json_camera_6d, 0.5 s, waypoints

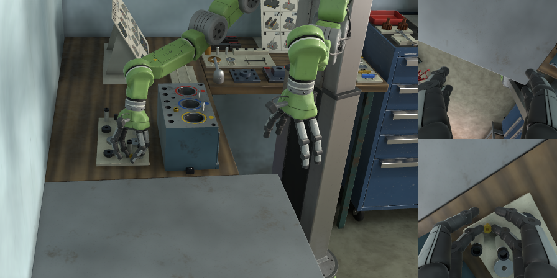R -241 51 1816, -15 95 29, -93 -23 29, 26, tips 18 -21 146, 18 21 146, -18 14 147, -18 -14 147. L 196 16 1422, -6 86 51, -52 -46 72, 126, tips 18 74 147, 18 -74 147, -18 -74 147, -18 74 147. Base. Camera 1017, 6 -86 -51
{"right": {"position": [-0.241, 0.051, 1.816], "rotation": [-0.337, 0.227, -0.914, -0.930, -0.230, 0.286], "gripper": 0.026, "thumb": [0.018, -0.021, 0.146], "index": [0.018, 0.021, 0.146], "middle": [-0.018, 0.014, 0.147], "ring": [-0.018, -0.014, 0.147]}, "left": {"position": [0.196, 0.016, 1.422], "rotation": [-0.852, 0.224, -0.474, -0.521, -0.463, 0.717], "gripper": 0.126, "thumb": [0.018, 0.074, 0.147], "index": [0.018, -0.074, 0.147], "middle": [-0.018, -0.074, 0.147], "ring": [-0.018, 0.074, 0.147]}, "base": [0.000, 0.000, 0.000]}

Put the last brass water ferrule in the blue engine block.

{"right": {"position": [-0.239, 0.022, 1.800], "rotation": [-0.344, 0.226, -0.911, -0.926, -0.241, 0.290], "gripper": 0.027, "thumb": [0.018, -0.020, 0.146], "index": [0.018, 0.021, 0.147], "middle": [-0.018, 0.009, 0.146], "ring": [-0.018, -0.008, 0.146]}, "left": {"position": [0.196, 0.016, 1.422], "rotation": [-0.852, 0.223, -0.474, -0.521, -0.462, 0.718], "gripper": 0.126, "thumb": [0.018, 0.074, 0.147], "index": [0.018, -0.074, 0.147], "middle": [-0.018, -0.074, 0.147], "ring": [-0.018, 0.074, 0.147]}, "base": [0.000, 0.000, 0.001]}
